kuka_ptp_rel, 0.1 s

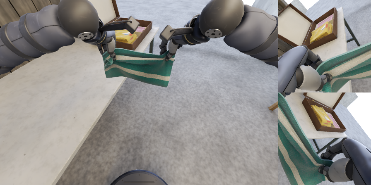R joints 96 45 -70 120 64 -82 54, 524 -106 241, 21 2 -98, 92 34 20, 1, tips 15 43 124, 24 59 125, 9 60 124, -10 43 56, -22 42 51. L joints 96 37 -71 118 56 -97 74, 532 98 242, 21 -1 -98, -98 0 -21, 2, tips 18 -41 124, 17 -60 126, 2 -56 126, -13 -51 122, -28 -53 110. Torso joints 557. Base. Head 0 49. Camera 129 0 486, 66 0 -75, 0 -100 0

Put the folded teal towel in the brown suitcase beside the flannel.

R: PTP_REL {A1 0.01, A2 -0.05, A3 -0.01, A4 -0.02, A5 -0.01, A6 -0.02, A7 0.01}
R: GRIP(0.0)
L: PTP_REL {A1 -0.02, A2 0.05, A3 0.01, A4 0.01, A5 0.00, A6 0.03, A7 -0.02}
L: GRIP(0.0)
SET_base({forward 0.0, left 0.0, turn_left -2.70})
